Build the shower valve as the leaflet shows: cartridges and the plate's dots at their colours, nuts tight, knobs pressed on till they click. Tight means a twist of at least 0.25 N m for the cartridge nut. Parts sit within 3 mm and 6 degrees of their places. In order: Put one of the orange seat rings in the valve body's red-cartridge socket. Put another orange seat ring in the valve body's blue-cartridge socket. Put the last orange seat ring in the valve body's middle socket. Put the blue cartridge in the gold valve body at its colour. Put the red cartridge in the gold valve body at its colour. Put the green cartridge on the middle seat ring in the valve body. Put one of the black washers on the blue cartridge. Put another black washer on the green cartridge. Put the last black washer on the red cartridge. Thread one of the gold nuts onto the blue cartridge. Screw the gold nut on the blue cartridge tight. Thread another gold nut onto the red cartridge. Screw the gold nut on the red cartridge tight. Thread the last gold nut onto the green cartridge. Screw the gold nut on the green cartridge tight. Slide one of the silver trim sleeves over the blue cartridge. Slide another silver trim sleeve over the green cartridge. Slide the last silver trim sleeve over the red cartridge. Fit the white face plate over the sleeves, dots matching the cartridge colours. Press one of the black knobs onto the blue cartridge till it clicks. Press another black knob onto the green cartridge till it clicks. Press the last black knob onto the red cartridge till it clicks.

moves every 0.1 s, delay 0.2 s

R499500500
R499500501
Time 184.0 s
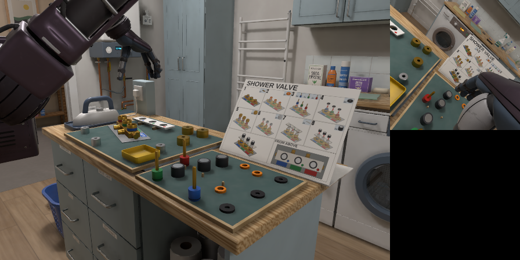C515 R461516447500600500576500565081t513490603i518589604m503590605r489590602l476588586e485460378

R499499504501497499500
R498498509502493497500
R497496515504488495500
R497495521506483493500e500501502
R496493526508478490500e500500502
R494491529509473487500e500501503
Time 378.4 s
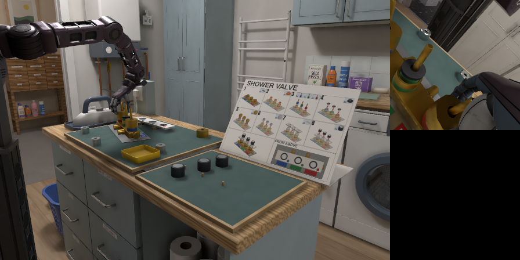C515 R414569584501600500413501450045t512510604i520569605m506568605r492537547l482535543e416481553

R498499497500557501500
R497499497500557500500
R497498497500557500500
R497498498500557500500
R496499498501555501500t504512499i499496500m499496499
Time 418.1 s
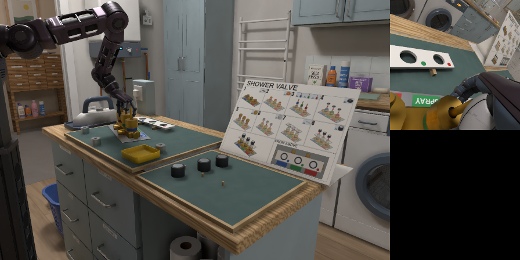C515 R424569564500600500593500463045t511510605i520568605m505567606r492536547l482535543e420470543

R498499500500560500500t502514498e493507513
R499499500500560500500m500492498e497509508
R499499500501560500500e504512501
R499499500501559500500e507511496
R499499499500559501500t503513499
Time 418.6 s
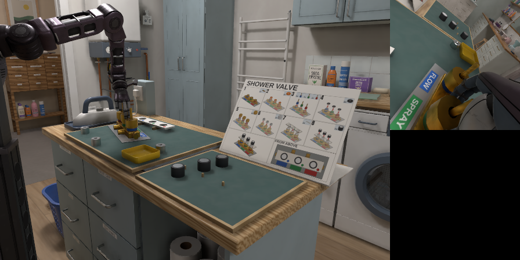C515 R424569565501600500515500401045t511510604i520568606m505568606r492536547l482535543e416472549

R499499499500559501500e515511485
R499499499500559500500
R499499499500559500500
R498499499500559500500
R498499499500560500500
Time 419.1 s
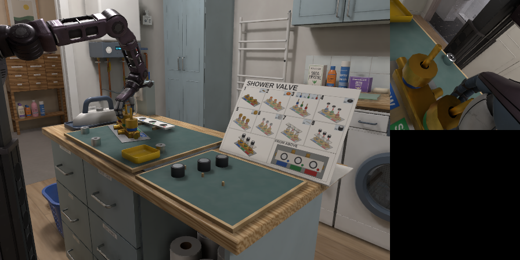C515 R424569565500600500424500435045t512510605i520569606m505568605r492536547l482535543e423476541

R498499499500560500500
R498499499501560500500
R498499498501559500500
R498499499501559500500
R498499499500556501500t501510499i500497500m500496499
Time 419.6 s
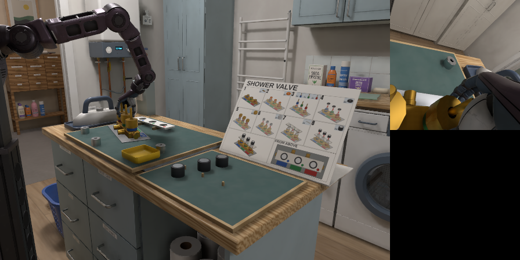C515 R424569565501600500405500532045t512510605i520568606m505567605r492536547l482535543e426469530

R497499498500537501500t501504500i500499500m500499500
R497500498500516500500t500499500i500501500m500501500
Rt501496500i500503500m500503500
Rt501495500i500505500m500504500
R498499500500499500500t501494500i500506500m500507500r500499503l500499503
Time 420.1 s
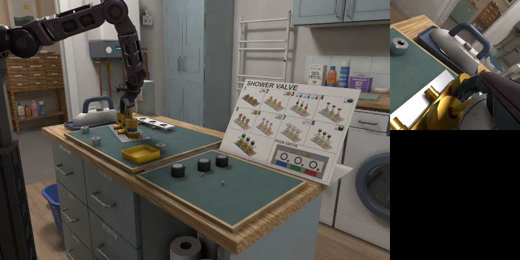C515 R424570565500600500444500583048t511508605i520569606m505569606r492536547l482535543e428466520

Rt501497500
Rm500503500r500498506l501498505
Rr500499503l500500503
hold
R498500500500496500500r500500502l500500501
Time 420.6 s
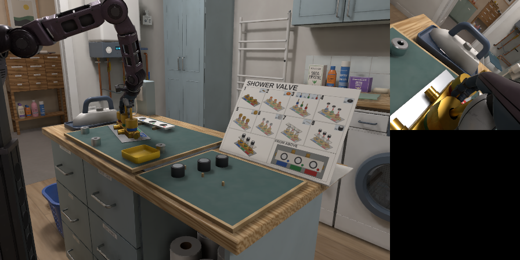C515 R424569565500600500443500582059t513503605i520575606m505575606r492534551l482533547e428466521

R498500500500477500500l500500501
R499500500500456500500
R499501500499443499500r500500502l500500501
R499501500499440499500
R499500499500441500500
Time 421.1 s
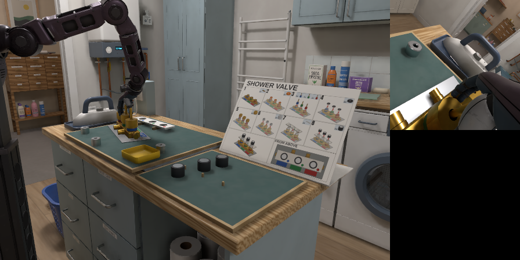C515 R424569565500600501416500554059t513503605i520575606m505575606r492534554l481534548e427469529

R499499498500440500500l501499501e497520520
R499499499500441500500
R499500500500441499500
R500500500500441499500e489506522
R500499500500440499500e480495530
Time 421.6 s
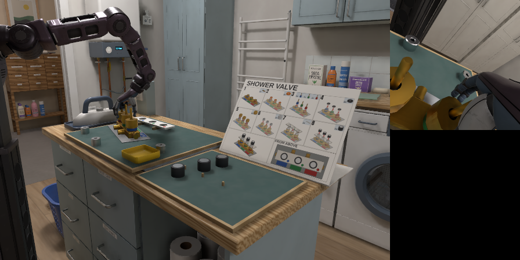C515 R424570565500600500415500447059t513503605i520575606m505575606r492534555l482533550e425477538

R499499500500441499500e475487531
R498499500500441500500
R498499499500440500500
R499499499500441499500
R499499499500441499500e483482510
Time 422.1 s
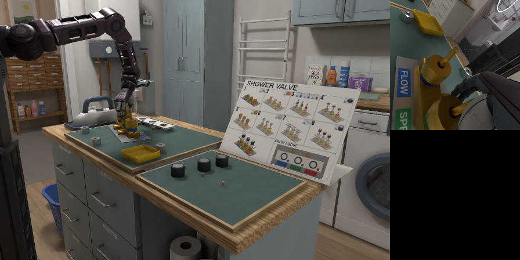C515 R424570565500600500492500400059t513503605i520575606m505575606r492534555l482533550e415472551

R500499499500442499500
R500499500500441500500
R500499500500441500500
R499498500500440500500e493488499
R499499499500445500500t500505500i500495500m500494500
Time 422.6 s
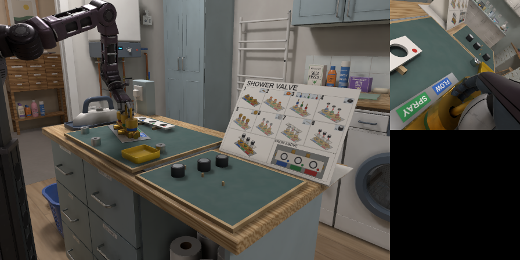C515 R424570565500600500581500442059t513503605i520575606m505575606r492534555l482533550e405463555

R498500500501464500500t500511500i500489500m500488500
Rt500511500m500488500
Rt500501500i500501500m500500499
Rt500503500i499500500m500499499r500500499l500500499
Rt500508499i499498499m500497498r500500497l500500498
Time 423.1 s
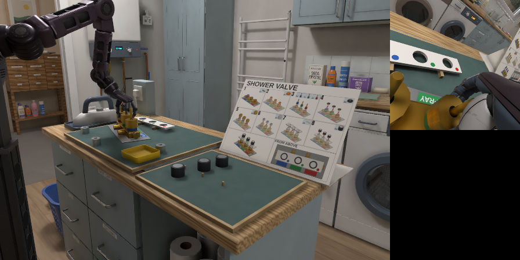C515 R424570564500600500600500501047t513510605i520569606m505568606r492534555l482533550e407461553

Rt501509499i500496500m500495499
Rt501511499i500493500m500492499l501500498
Ri500492500m501491499r500500498l501501498
Rt501511499r500500498
Rr500500498l500500498
Rr500500498l500500498
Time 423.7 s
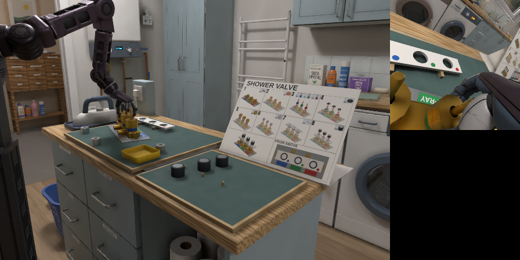C515 R424570565500600500600500501046t512511605i520569606m505569605r492534551l483534546e407461553

R500499500500512500500
R500499500500533500500i499494499r500500498l500500498
R500499500500551499500
R499500500500559500500
R498500500500560500500t503513499m499494499r500501499l500501499
R498499500500560501500
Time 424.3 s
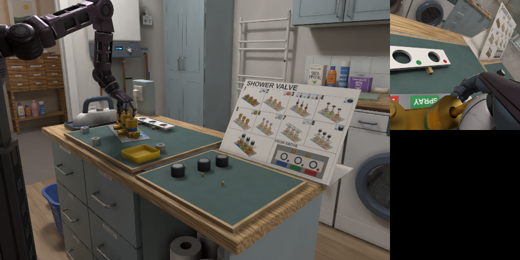C515 R424570565501600500589499454046t511510605i520568605m506568605r492534549l482533544e406463555

R498499500500561501500
R498499500500561500500
R499499499500561500500r499501499l500501500
R499499499500560500500
R499499499500559500500
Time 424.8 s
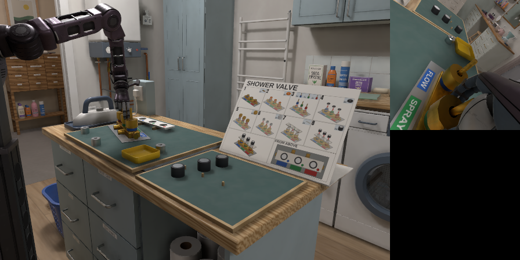C515 R424570565501600500506500400046t513510605i520569605m505568605r492535548l482534543e416473550

R499499499500559500500
R498499499500559500500e516505477
R498499499501559500500
R498499499500559500500
R498499499500560501500
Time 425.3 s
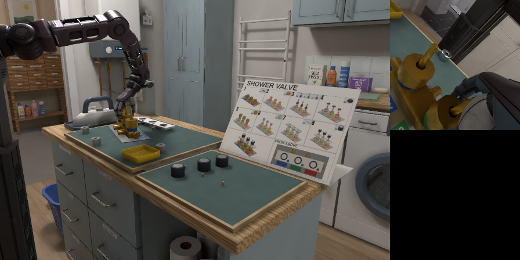C515 R424570565500600500417500444046t513510605i520569605m505568605r491535547l482535543e425477539

R498499499500559501500
R498499499501560500500
R498499499500560500500
R498498500500559500500
R498499499500547500500t500507499i500498500m500498499e503489476
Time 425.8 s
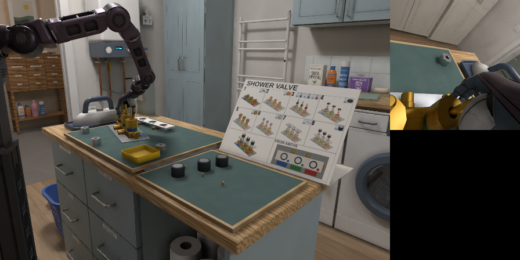C515 R424570565500600500409500542046t513509605i520568605m505567605r491535547l482535543e427469528

R497499498500525500500t501500500i500501500m501500500
Rt501498500i500502500m500502500
Rt502496500i500504500m500504500
R498499500500499499500t501494500i500506500m500507500r500500501l500500501
Rr500498503l500498504
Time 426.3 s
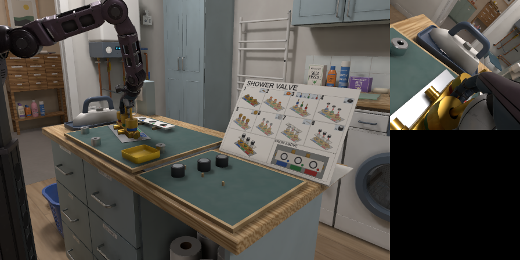C515 R424570565499600500444499583050t512507605i520569605m505569605r491535547l482535543e428466521

Rt500498500r500499505l500499503
Rl501498505
Rt500501500r500500502
R499500500r500500502
R499500500500487500500
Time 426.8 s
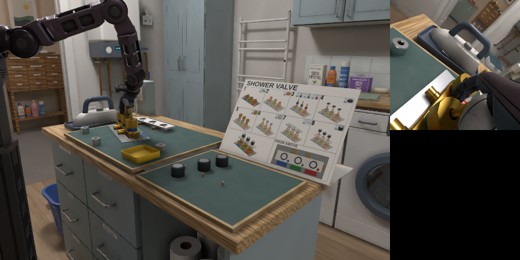C515 R424570565500600500443500582060t513503605i520575605m505575605r491534552l482533548e428466521

R499500501500466500500r500500502l500500501
R499500500500448499500
R499500500500441499500r500500502
R499500499499440500500
R499500499499441500500
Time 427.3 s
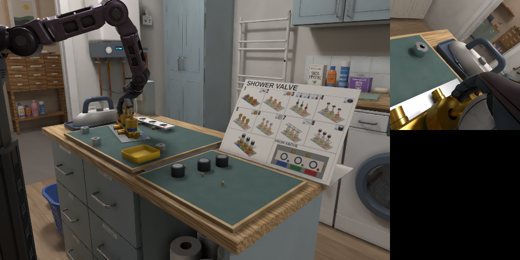C515 R424570565500600501406500535059t513503605i520575605m505575605r491534554l482533550e426470530

R499500499500441500500
R499500499500440499500e494515520
R500499499500440499500
R499499500500441499500
R499499501500441500500e479492529
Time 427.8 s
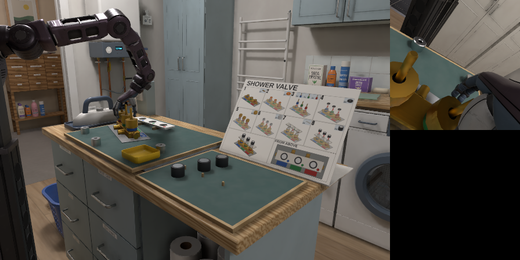C515 R424570564500600500416500446059t513503605i520575605m505575605r491534555l482533550e424478540

R499499500500441500500
R498499500500441499500e474482526
R498499499500441499500
R499499499500441500500e482482511
R500499499500441500500
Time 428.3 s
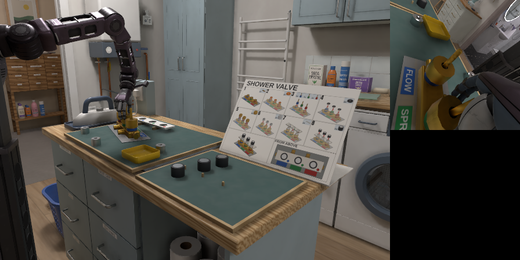C515 R424570565500600500502500400059t513503605i520575605m505575605r491534555l482533550e413471552

R500499499500441500500
R500499500500441499500
R499499500500441499500e489486502
R499499499500441500500
R499499500501453500500
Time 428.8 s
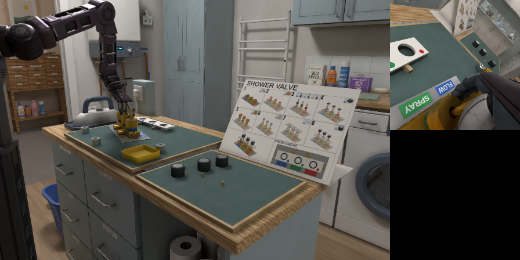C515 R424570565500600500587500451059t513503605i520575605m505575605r491534555l482533550e405462556

R499499500501474500500
hold
R499500500
Rt500511500i500488500m500488500
hold
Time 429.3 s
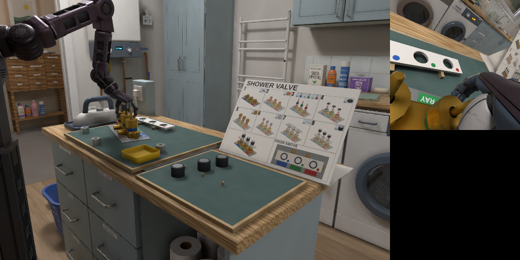C515 R424570565500600500600500502059t513503605i520575605m505575605r491534555l482533550e407461553

Rt500511500m500489500
Rt500499500i499500500m500500499
Rt500504500i499498500m500498499r500500499l500500499
Rt500510499i499496499m500496498r500500497l501500498
hold
Rt500511498i500492499m500492498l501501498
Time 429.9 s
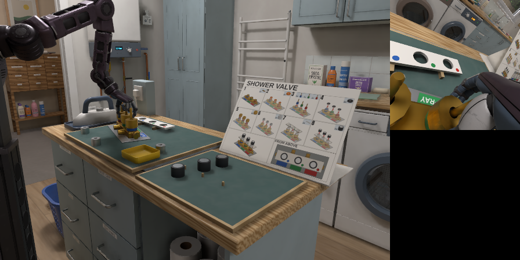C515 R424570565500600500600500501046t513510605i520569605m505569605r491534554l482533548e407461553

Ri500491500r500500498l501500498
Rm500492499r500500498
Rr500500498l500500498
R499499499500504500500t500511499i499493499r500500498l500500498
R499499499500523500500
R499499499500544500500r500501498l500501498
R498499500500556500500
R498499500500560500500
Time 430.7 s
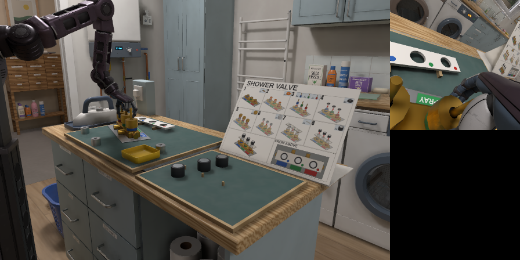C515 R424570565500600500598500482046t513510604i520568605m505568605r492534550l482533545e405462555

R498500499500560501500
R498499499500560501500r500501499l500501499
R498499499501559501500
R498499499500559500500
R497499499500560500500
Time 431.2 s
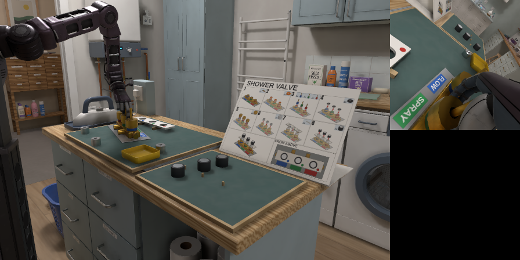C515 R424570565500600500536500407046t512510604i520568605m505568605r492535548l482535543e413470552

R498499500500560500500
R498499500501560500500
R498499499501559500500e518508477
R498499500500558500500
R498499500500559501500
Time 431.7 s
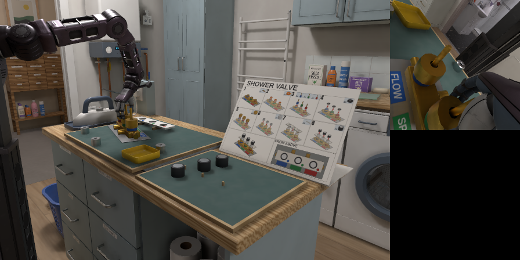C515 R424570565500600500438500422046t513510604i520568605m505568605r492535548l482535543e423477542

R498499500500560500500
R498499500501559500500
R498498500500559500500e502481483
R498498500500560500500
R499498501500560500500
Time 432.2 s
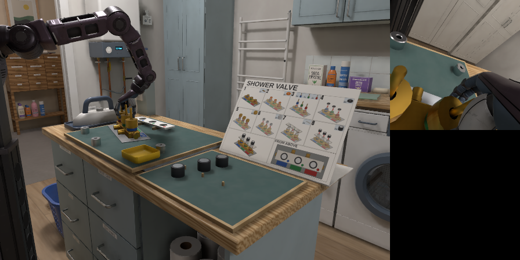C515 R424570565500600500401500512046t513509604i520567605m505567605r492535548l482535543e426471532

R499498501501555500500t501510499i499496500m500496499r500501499
R499499499500536500500t500504500i500499500m500499500r500500499
R499499499500516500500t500499500i500501500m500501500r500499500
R499499500t500496500i500503500m500503500r500500501
Rt501494500i500505500m500504500
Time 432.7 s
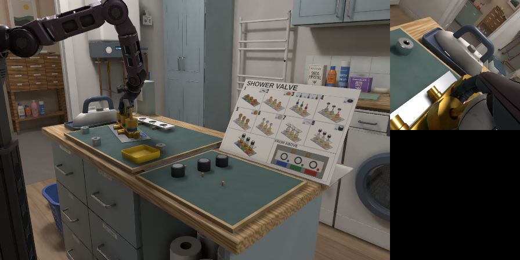C515 R424570564500600500442500582047t512509604i520568605m505569606r492536547l482535543e428466521

Rt501494500i500507500m500507500r500500503l500499503
Rt500497500m500505500r500499503
Rr500497504l500498505
Rt500501500i499500500r500498503l500499502
Rr500499503
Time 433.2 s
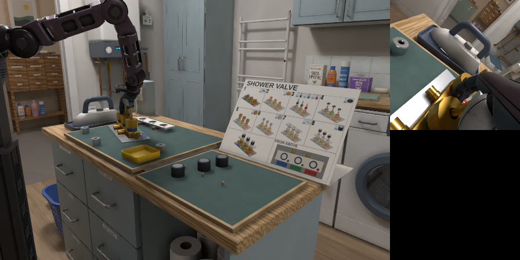C515 R424570564500600500443500582060t513503604i520575605m505575606r492535550l482534545e428466521

R499500500500496500500l501500501
R499500501500477500500r500500502
R498500501500456500500
R498501500500443500500l500500501
R499501499499441500500r500501501l500500502
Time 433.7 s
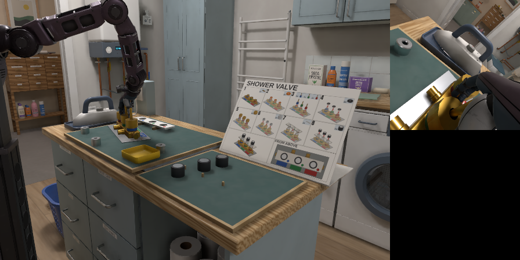C515 R424570565500600501428500569059t513503604i520575605m505576606r492533554l482533548e427468527

R500500499499441499500
R499499499500441499500e496519521
R499499499500441500500
R499499500500441500500
R500499500500441499500e489506523
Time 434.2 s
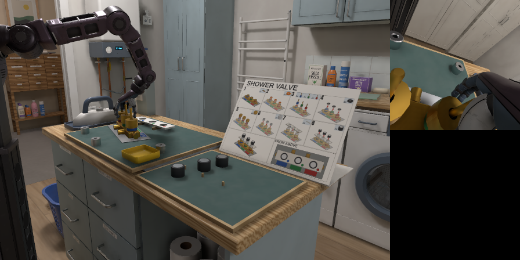C515 R424570565500600501403500475059t513503604i520575605m505576606r492534555l482533550e425476537

R499500500500441499500
R498499500500441499500
R498499500500441500500
R499499499500440500500
R499499499500441500500
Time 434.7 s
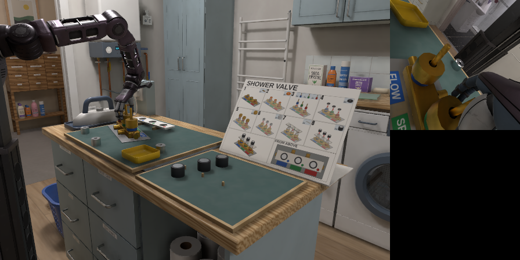C515 R424570565500600500472500404059t513503604i520575605m505576606r492534555l482533550e418475548

R499499500500441499500
R500499500500441499500
R500499499500441499500
R500499499500441500500
R500499499500441500500
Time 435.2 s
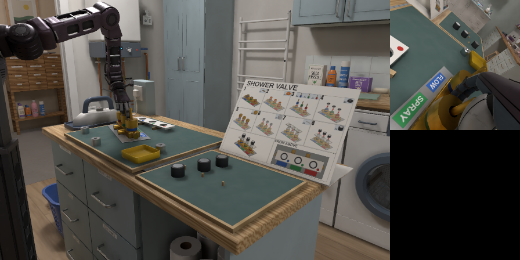C515 R424570565500600500575500434059t513503604i520575605m505576606r492534555l482533550e409465554

R499499500500445500500
R498499500501464500500e502496495
R498500500501485500500
hold
R499499500500500500500t500506500i500494500m500494500
